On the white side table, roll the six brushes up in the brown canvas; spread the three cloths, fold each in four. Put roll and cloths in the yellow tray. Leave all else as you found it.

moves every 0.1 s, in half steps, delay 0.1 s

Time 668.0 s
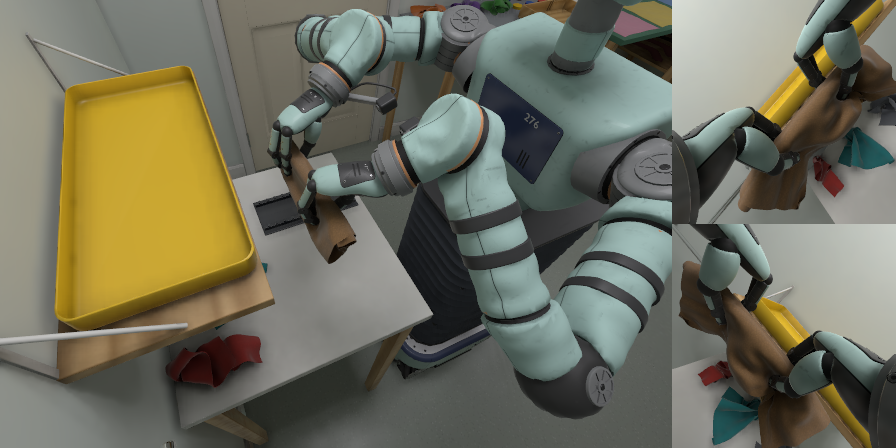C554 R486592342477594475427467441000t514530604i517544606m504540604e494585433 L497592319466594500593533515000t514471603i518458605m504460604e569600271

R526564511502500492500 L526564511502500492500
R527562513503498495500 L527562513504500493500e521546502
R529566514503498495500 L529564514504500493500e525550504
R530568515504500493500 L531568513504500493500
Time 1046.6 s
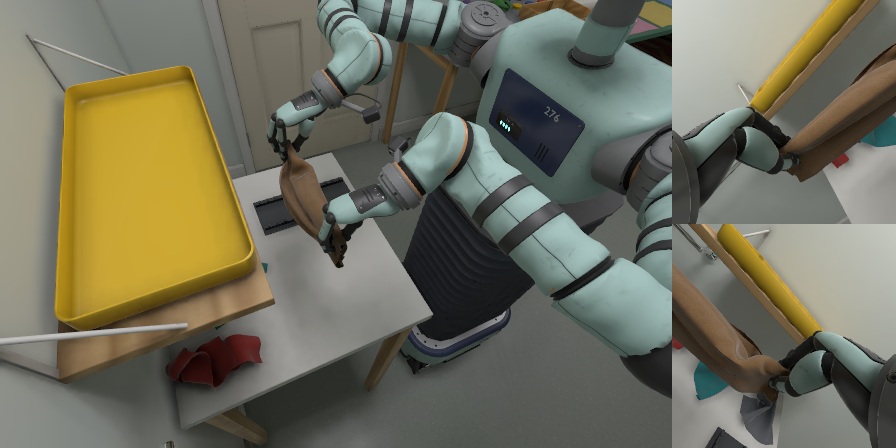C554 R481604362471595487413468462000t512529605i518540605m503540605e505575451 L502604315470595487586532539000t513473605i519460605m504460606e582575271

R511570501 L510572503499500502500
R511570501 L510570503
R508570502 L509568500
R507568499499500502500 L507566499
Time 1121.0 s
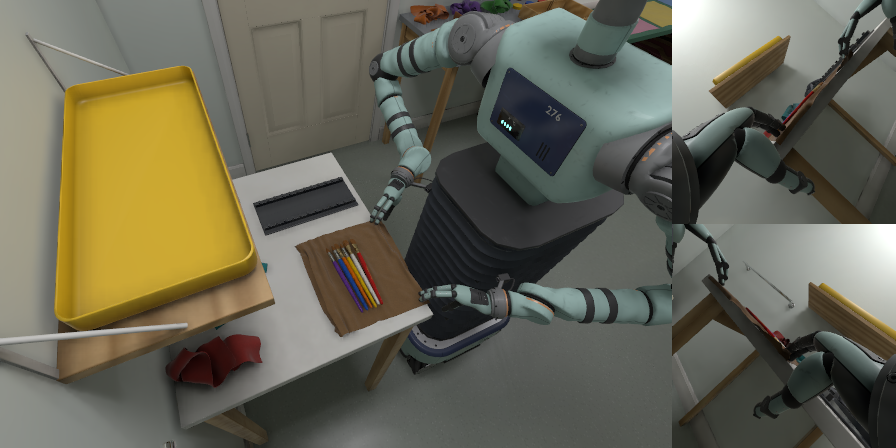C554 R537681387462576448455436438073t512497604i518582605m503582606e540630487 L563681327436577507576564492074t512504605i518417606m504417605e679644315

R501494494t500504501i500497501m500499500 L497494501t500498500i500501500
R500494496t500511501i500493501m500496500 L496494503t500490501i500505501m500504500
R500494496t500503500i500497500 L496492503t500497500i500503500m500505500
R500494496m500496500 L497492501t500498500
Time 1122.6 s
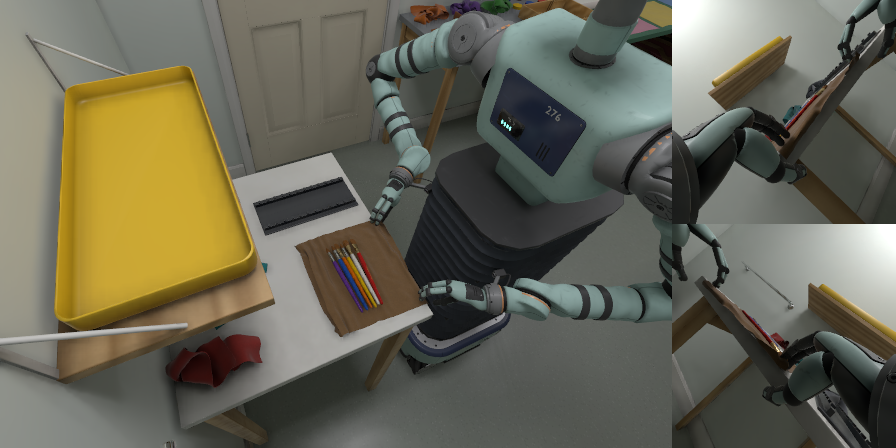C554 R535678384462576448455436438035t513516604i518563605m504564605e538630485 L560678328436577507576564492039t513487605i518434605m504437605e677646316

R500494496t500501500m500499500 L497492501t500496500i500505500
R499492497t500504500i500495500m500495500 L497492501t500496500i500505500m500505500
R499492497i500495500m500495500 L497494501t500496500i500505500
R499494497t500504500i500495500m500495500 L497494501t500496500i500505500m500505500
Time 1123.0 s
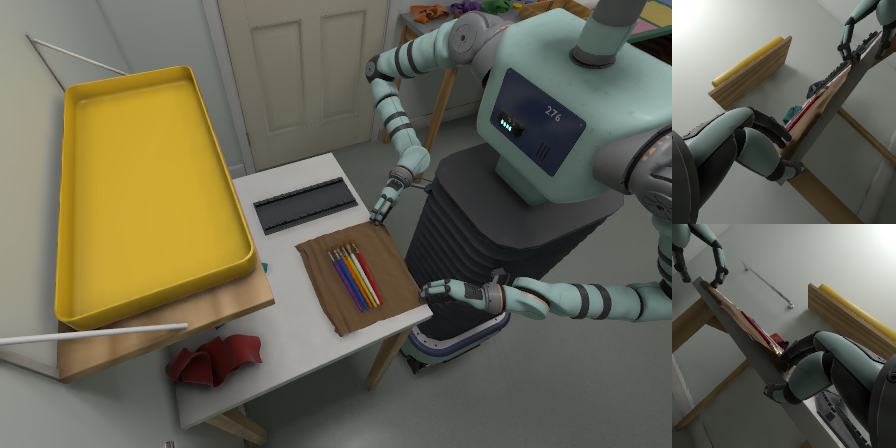C554 R534677383462576448455436438028t513519604i518559605m504560605e537630485 L559677328436577507576564492029t513483605i518440605m504442606e676647317

R500494496t500504500i500495500m500495500 L497492501t500495500i500505500
R500494496t500504500i500495500m500495500 L497492501t500495500i500506500m500505500
R499492497t500504500i500495500m500495500 L497494501t500495500i500505500
R499492497t500504500i500495500m500495500 L497494501t500495500i500506500m500505500
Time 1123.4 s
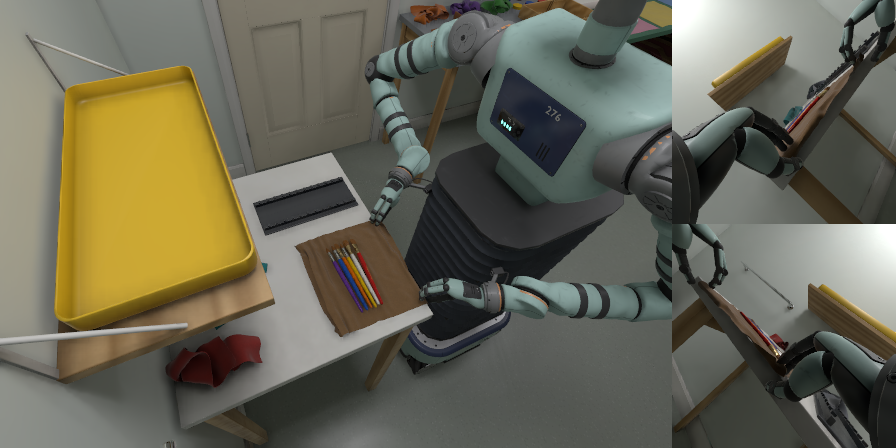C554 R534676382462577448455436438018t513523604i518553605m504554605e537630484 L558676329436577507576564492018t513478605i518447606m504447606e675648317

R499494497t500504500i500496500m500495500 L499492502t500495500
R499494497t499504500i500495500m500495500 L499492502t500495500i500506500m500506500
R500492496t499504500i500494500m500495500 L497494501t500495500i500506500m500506500
R500492496t500505500i500494500m500495500 L497494501t500495500i500506500m500506500
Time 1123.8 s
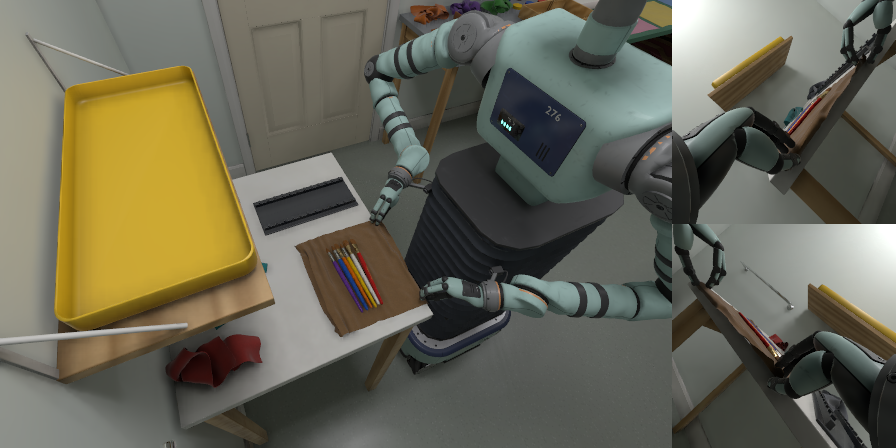C554 R533675381462576448455436438008t513528605i518548606m504548605e537630484 L557675329436577507576564492007t513472605i518453606m504453606e675648318

Rt500505500i500494499m500495500 Lt500495500i500507499m500506500
Rt500505500i500494499m500495500 Lt500495500i500507498m500506499
Rt500502500i500495499m500495500 Lt500495500m500506499
Rt500500499m500494500 Lt500494500
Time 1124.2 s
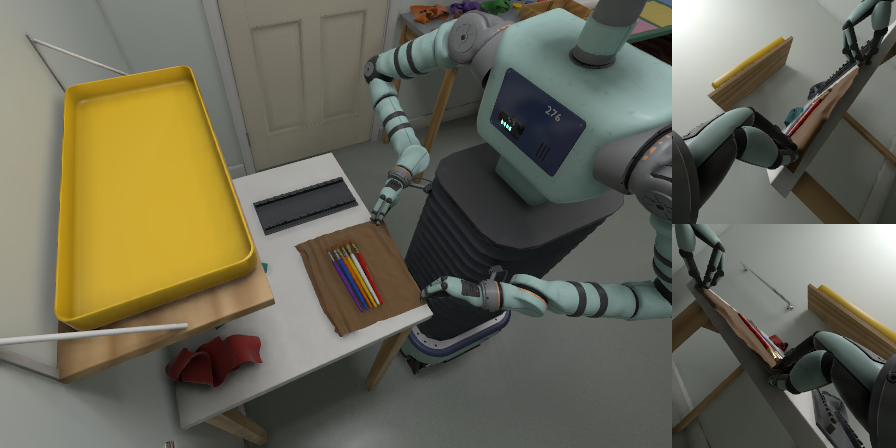C554 R533675381462576448455436438000t513531605i518542605m504543606e536630484 L557675329436577507576564492000t513468605i518459605m504458606e674648318

R500498500t501510497i499495498m500497498 Lt500493499m500502499
Rt501512497i499495498m500497498 Lt500491498m500503498
Rt501513496i499495498m500497497 Lt501485494i498510496m500507496
Rt501511497i499496498 Lt503476489i497516492m501511495
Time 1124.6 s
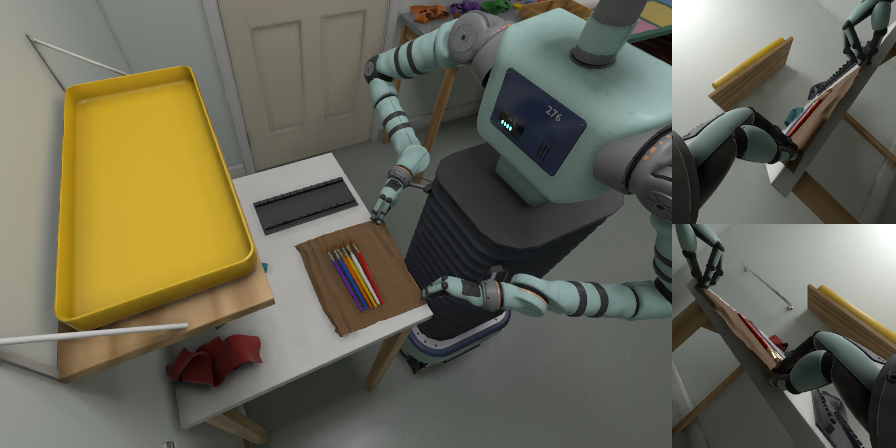C554 R533674381462576448455435438000t512531605i518540605m503541606e536630484 L557674329436576507576564492000t512466606i518459605m503458606e674648318

Lt504471484i497520489m501512493
Rm501497499 Lt505473486
L499502497t505479489i497516492m502509495
Lt505481490m501509495
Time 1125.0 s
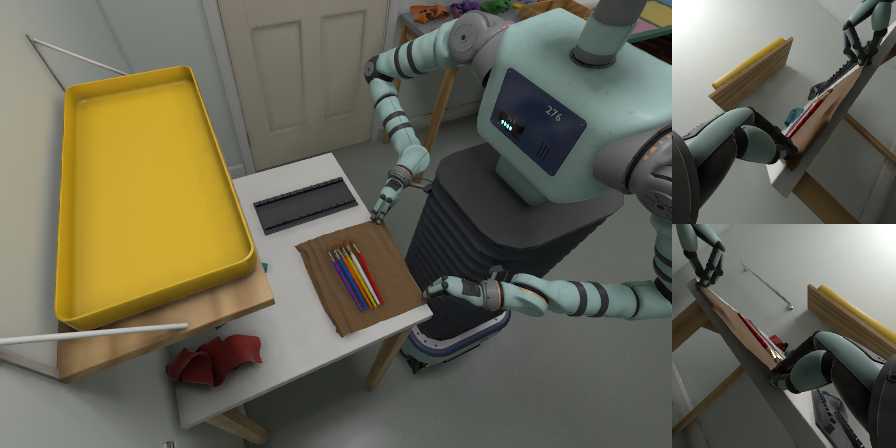C554 R533674381462576448455435438000t512532605i517540605m503541605e536630484 L557674329436576507576564492000t511457602i518463604m504461605e675648318

Lt504480489i497516491m501510495
hold
hold
hold
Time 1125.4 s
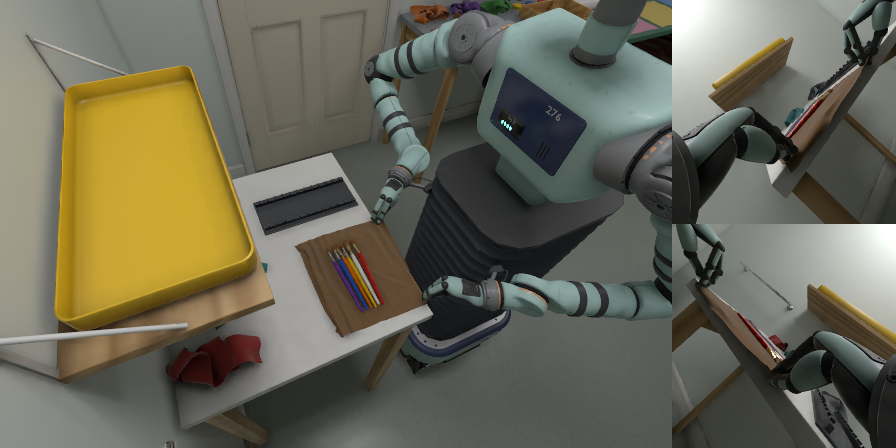C554 R533674381462576448455435438000t512532605i517540605m504541606e536630484 L557674329436576507576565492000t511457602i518463604m502461605e675648318

hold
hold
hold
hold
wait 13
